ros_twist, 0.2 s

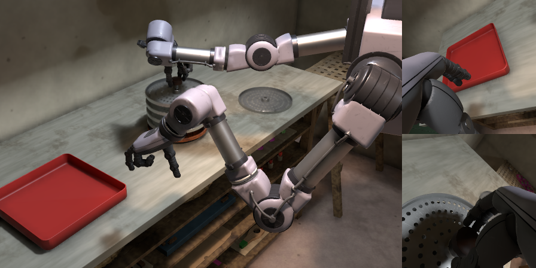R 664 -182 201, 0 0 -100, -18 -98 0, 49, tips 15 15 125, 23 79 125, 5 79 126, -11 40 66, -27 38 59. L 511 314 200, 0 0 -100, -100 0 0, 96, tips 15 12 123, 26 -105 124, 5 -106 125, -11 -40 66, -27 -38 60. Base. Camera 78 1135 866, 30 -80 -52, -94 -35 -1

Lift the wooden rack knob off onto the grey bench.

right_twist: {linear: {x: -0.002, y: -0.006, z: 0.004}, angular: {x: -0.01, y: 0.00, z: -0.19}}
right_gripper: {position: 0.049}
right_thumb: {thumb_x: 0.000, thumb_y: 0.000, thumb_z: 0.000}
right_index: {index_x: 0.000, index_y: 0.000, index_z: 0.000}
right_middle: {middle_x: 0.000, middle_y: 0.000, middle_z: 0.000}
right_ring: {ring_x: 0.000, ring_y: 0.000, ring_z: 0.000}
right_little: {little_x: 0.000, little_y: 0.000, little_z: 0.000}
left_twist: {linear: {x: 0.000, y: 0.000, z: 0.000}, angular: {x: 0.00, y: 0.00, z: 0.00}}
left_gripper: {position: 0.096}
left_thumb: {thumb_x: 0.000, thumb_y: 0.000, thumb_z: 0.000}
left_index: {index_x: 0.000, index_y: 0.000, index_z: 0.000}
left_middle: {middle_x: 0.000, middle_y: 0.000, middle_z: 0.000}
left_ring: {ring_x: 0.000, ring_y: 0.000, ring_z: 0.000}
left_little: {little_x: 0.000, little_y: 0.000, little_z: 0.000}
cmd_vel: {linear: {x: 0.000, y: 0.000}, angular: {z: 0.00}}
